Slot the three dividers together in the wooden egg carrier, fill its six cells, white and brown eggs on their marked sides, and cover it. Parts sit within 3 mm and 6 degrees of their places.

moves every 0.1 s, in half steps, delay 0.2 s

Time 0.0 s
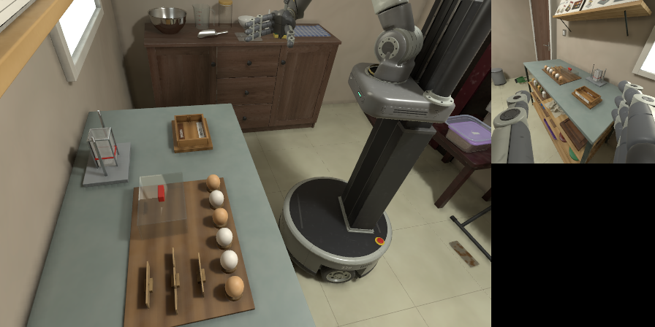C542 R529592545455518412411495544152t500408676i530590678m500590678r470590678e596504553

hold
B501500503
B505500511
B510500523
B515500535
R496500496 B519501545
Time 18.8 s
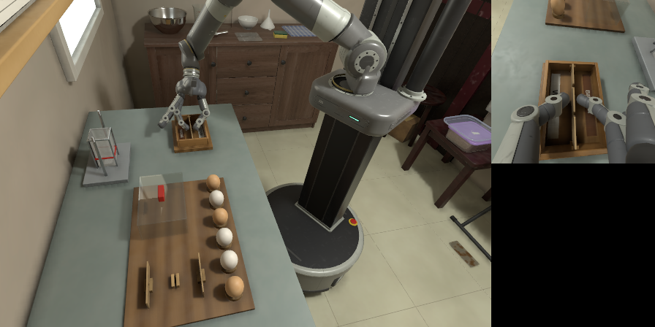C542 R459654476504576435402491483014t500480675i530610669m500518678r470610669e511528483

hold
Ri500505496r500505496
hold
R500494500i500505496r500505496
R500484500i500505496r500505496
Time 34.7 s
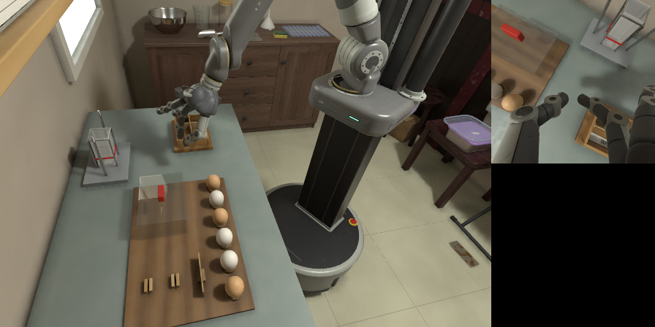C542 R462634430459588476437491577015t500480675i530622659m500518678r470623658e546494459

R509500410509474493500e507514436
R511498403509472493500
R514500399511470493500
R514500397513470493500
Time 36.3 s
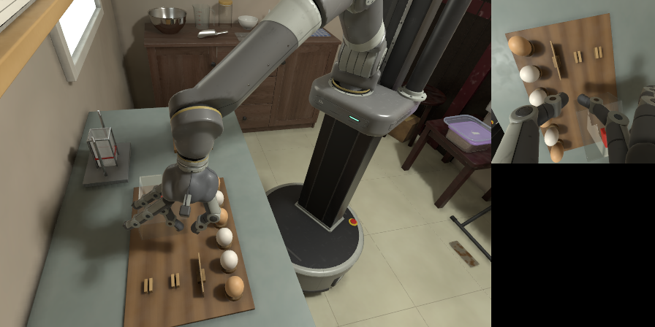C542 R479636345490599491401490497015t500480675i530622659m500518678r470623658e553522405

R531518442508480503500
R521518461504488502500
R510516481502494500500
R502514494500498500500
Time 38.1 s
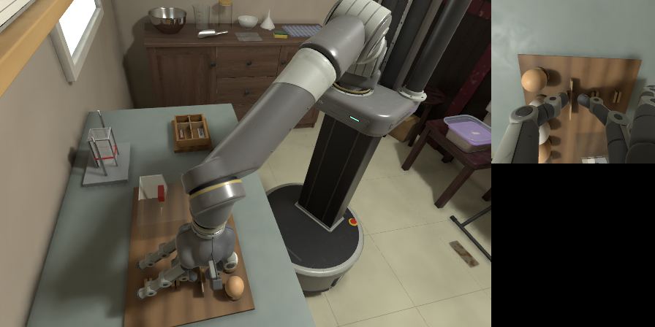C542 R487651328490599498403490477015t500480675i530622659m500518678r470623658e554538395

R500514502t500503500i500503497m500497500r500501499
R500508502m500496500
R500506500t500504500m500496500
Rt500504500i500503497m500496500r500502498
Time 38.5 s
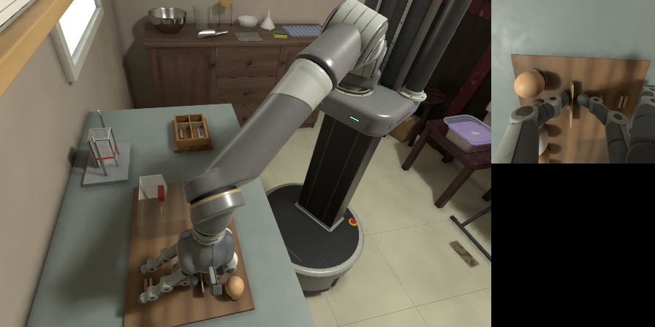C542 R487655329490599497403490477012t500481675i530622660m500516678r470623659e553540394

Rm500496500
Rt500504500m500496500
Rm500496500
Rt500503500m500496500
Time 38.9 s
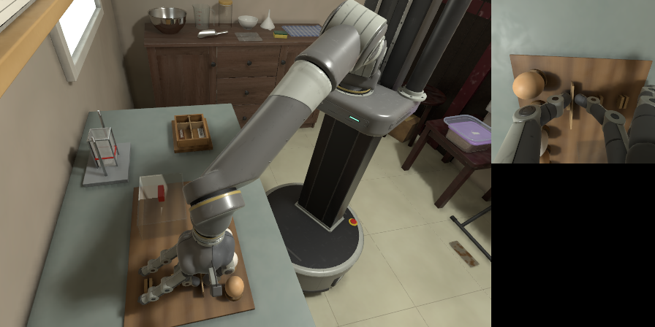C542 R487655328490599497403490477004t500485675i530621661m500512678r470622659e553540394

Rt500504500m500496500
R500496500t500501500m500497499r500502498
R500490500t500501499i500501499m500496498r500499501
R500480502t500503499i500499501m500494498r500497502
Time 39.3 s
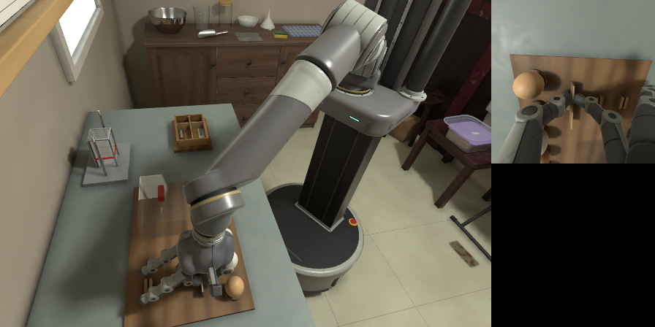C542 R487655328490599497403490477000t500487676i530621661m500510679r470622659e553540394

R500472502i500498502r500497503
R500466500i500498501m500495498r500497502
R500466500r500495504
R500474500
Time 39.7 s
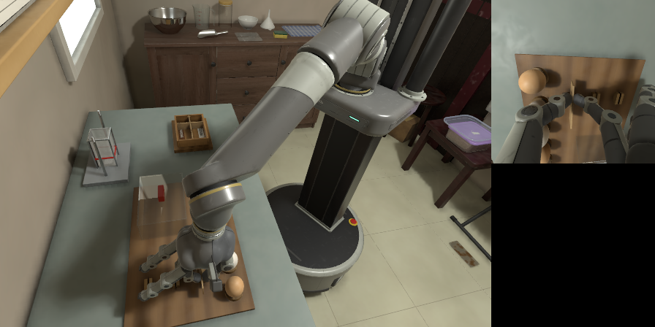C542 R487649329490599497403490477000t500487676i530618663m500509678r470619662e554537396

R500484500i500495503r500495503
R500490500i500494504r500497502
R500494500
R500496500r500498501
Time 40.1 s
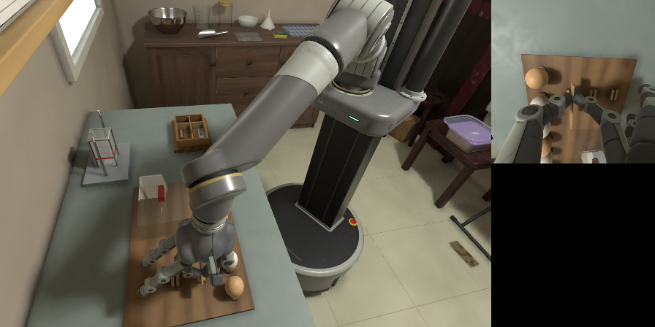C542 R487645329490599497403490477000t500487676i530614665m500509678r470613666e555534396

hold
hold
hold
R498490504
R495480510500502500500
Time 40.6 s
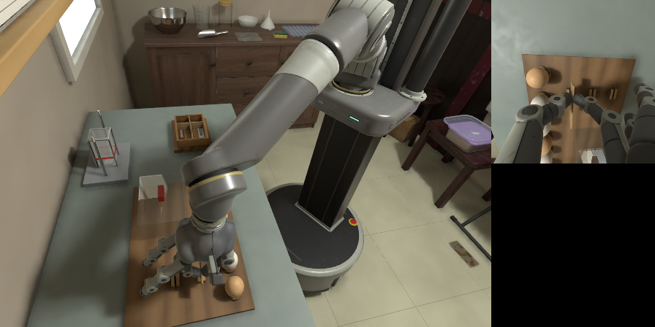C542 R487645328490599497403490477000t500487676i530611667m500509678r470610668e555534396

R490468527500508500500
R482464549500514500500
R472466572500522500500
R469472590500528500500
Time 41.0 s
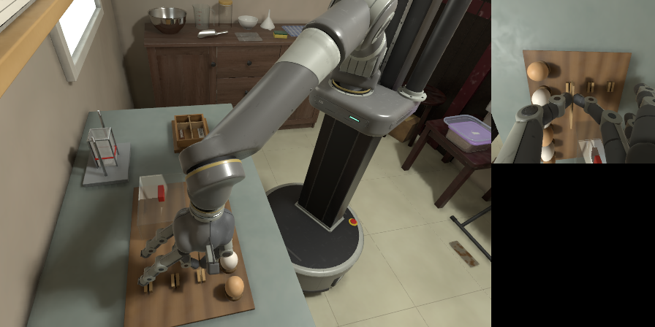C542 R485639334489599498402489483000t500487676i530611667m500509678r470610668e555528400

R468480598500530500500
R470484600502528500500
R470488602502528498500
R470490602500530498500
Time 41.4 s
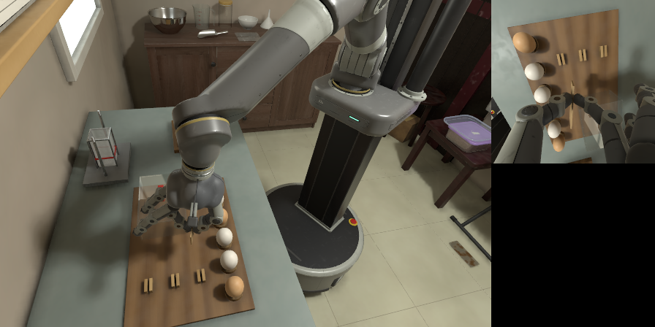C542 R478634355489599500401489504000t500487676i530611667m500509678r470611667e555518407

R470492602502530500500
R472492602502528500500
R474494600502528500500
R474494602502530500500
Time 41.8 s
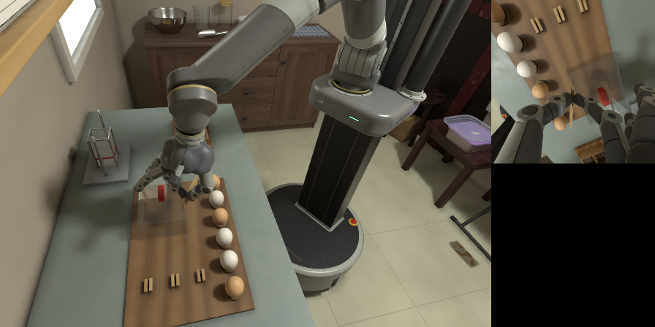C542 R472632378490599502404489526000t500487676i530611667m500509678r470611667e554511415

R476496604500530500500
R476496602500530500500
R476498604502528500500
R476498602502528500500
